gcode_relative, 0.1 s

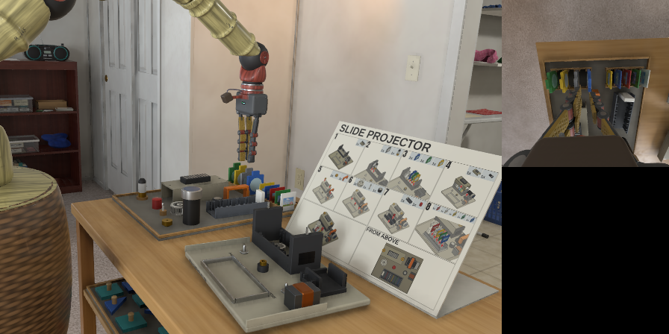R 778 101 124, -2 0 -100, -13 -99 1, 17. Base. Camera -126 -936 435, 64 73 -24, 76 -65 5

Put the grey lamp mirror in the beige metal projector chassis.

G91 G1 X5.6 Y6.8 Z-5.4
